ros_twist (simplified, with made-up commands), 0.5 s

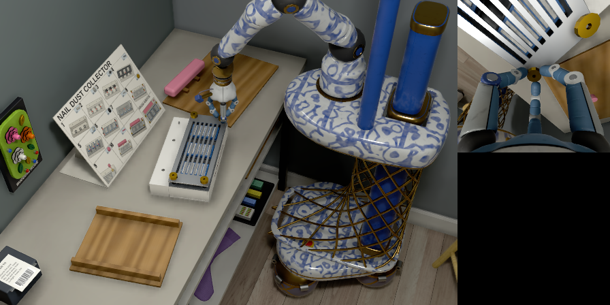R 405 180 98, 1 0 -100, 41 -91 1, 24, tips 0 -21 146, 20 8 146, -13 12 145. Base. Camera -220 1583 1462, 28 -65 -71, -92 -39 -1

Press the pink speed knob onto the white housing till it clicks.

twist: {linear: {x: 0.002, y: -0.003, z: 0.026}, angular: {x: 0.00, y: 0.00, z: 0.04}}
gripper: {position: 0.035}
thumb: {thumb_x: 0.000, thumb_y: -0.007, thumb_z: 0.002}
index: {index_x: 0.007, index_y: 0.008, index_z: 0.002}
middle: {middle_x: -0.016, middle_y: 0.002, middle_z: 0.005}
cmd_vel: {linear: {x: 0.000, y: 0.000}, angular: {z: 0.000}}
